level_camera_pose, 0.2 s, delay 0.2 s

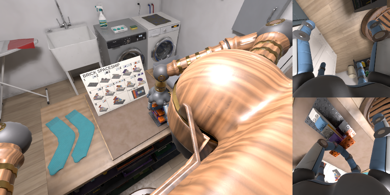R 75 690 515, 0 100 0, -87 0 -49, 0, tips 0 -5 161, 121 0 175, 0 8 161, -121 0 175. L -705 598 -106, 0 100 0, 65 0 76, 195, tips 0 110 179, 110 0 179, 0 -110 179, -110 0 179. Base. Head -50 48. Camera 1665, 0 75 66, 100 0 0
R519672379500600500413500451000t500500500i500500500m500500500r500500500 L324650224500600500565500576195t500500500i500500500m500500500r500500500 B500500500 E500500

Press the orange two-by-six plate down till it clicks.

R513661375500600500413500451090t500449517i523500484m500550518r477500484 L324649224500600500565500576195
